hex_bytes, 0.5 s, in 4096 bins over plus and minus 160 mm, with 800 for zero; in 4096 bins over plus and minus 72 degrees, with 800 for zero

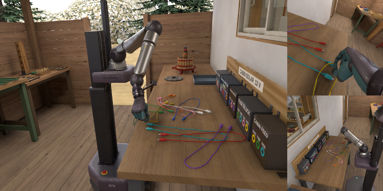R -1 468 964, 33 94 -9, -27 0 -96, 0, tips 18 40 106, 19 54 107, 6 44 63, -10 42 57, -22 41 52. Base. Camera 1309, -2 32 95, 100 5 0

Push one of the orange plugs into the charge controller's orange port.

8EB5E38D68AD7FD614FFF800800800800800800800800800800800800800800800800800800
